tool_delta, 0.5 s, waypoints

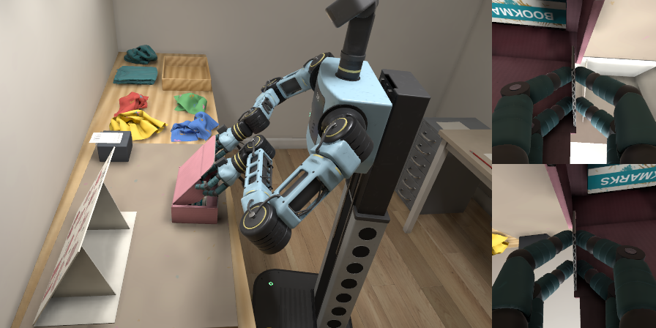R -82 720 1090, -75 66 0, -5 -6 -100, 0, tips 19 -6 130, 19 7 130, -19 8 131, -19 -6 130. L -76 719 902, -75 66 -5, 11 5 -99, 0, tips 18 6 130, 19 -8 129, -19 -6 130, -19 8 129. Base. Camera 1669, 5 57 82, 100 -8 0

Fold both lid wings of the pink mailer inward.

R540496511496460500500t500513493i500481490m500477487r500519490 L540503511505461499500t500489494i500516491m500521488r500484492 B500500500
